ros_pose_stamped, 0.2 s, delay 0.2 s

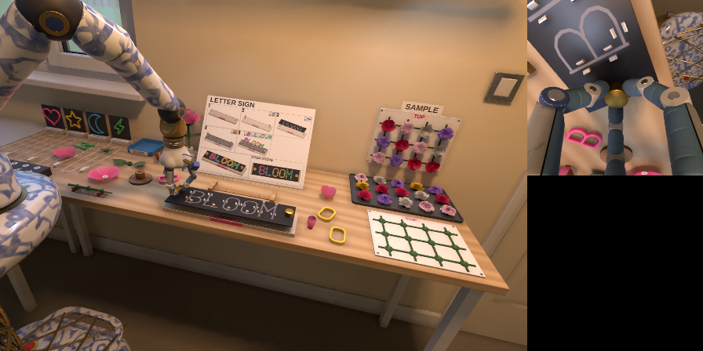R 357 -323 57, 0 0 -100, -55 83 0, 19, tips 0 -16 145, 16 9 145, -16 10 145. Base. Camera -346 -711 550, 86 15 -48, 21 -97 8
pose: {position: {x: 0.3567, y: -0.3228, z: 0.0573}, orientation: {x: -0.290, y: 0.957, z: -0.001, w: 0.000}}
gripper: {position: 0.0193}
thumb: {thumb_x: 0.0000, thumb_y: -0.0157, thumb_z: 0.1453}
index: {index_x: 0.0159, index_y: 0.0089, index_z: 0.1454}
middle: {middle_x: -0.0161, middle_y: 0.0103, middle_z: 0.1452}
base: {forward: 0.0000, left: 0.0000, turn_left: 0.000}

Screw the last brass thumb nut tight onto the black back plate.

pose: {position: {x: 0.3557, y: -0.3231, z: 0.0570}, orientation: {x: 0.169, y: 0.986, z: -0.001, w: 0.001}}
gripper: {position: 0.0048}
thumb: {thumb_x: 0.0000, thumb_y: -0.0027, thumb_z: 0.1386}
index: {index_x: -0.0031, index_y: -0.0010, index_z: 0.1339}
middle: {middle_x: 0.0019, middle_y: -0.0008, middle_z: 0.1343}
base: {forward: 0.0000, left: 0.0001, turn_left: 0.000}
